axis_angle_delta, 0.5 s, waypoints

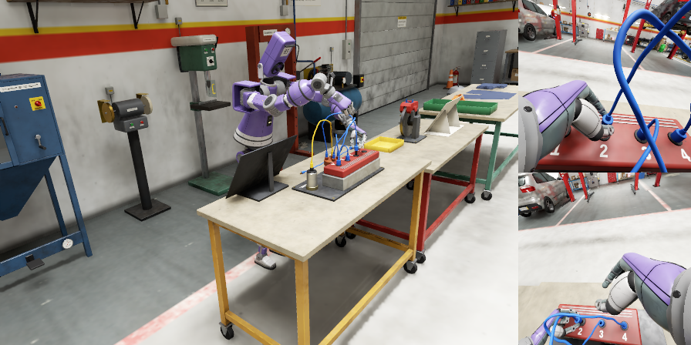R 688 -194 397, -1 66 -76, 94 -24 -22, 15, tips 15 26 124, 15 67 125, 6 43 74, -10 41 66. L 672 -43 173, 13 -66 -74, -98 -18 -1, 8, tips 16 -29 124, 16 -60 125, 7 -43 65, -10 -38 58. Base. Camera 1471 -1876 791, -59 72 -35, 79 61 -7

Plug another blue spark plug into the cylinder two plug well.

right position: 0.0 0.0 0.0; gripper: 1.5; thumb: 0.0 0.0 0.0; index: 0.0 0.1 0.0; middle: 0.0 0.1 0.0; ring: 0.0 0.0 0.0
left position: 0.0 -0.1 -0.3; gripper: 0.0; thumb: 0.1 -2.5 -0.9; index: 0.4 2.3 -1.0; middle: 0.0 0.0 0.4; ring: 0.0 -0.3 0.3
base: 0.0 0.0 0.0
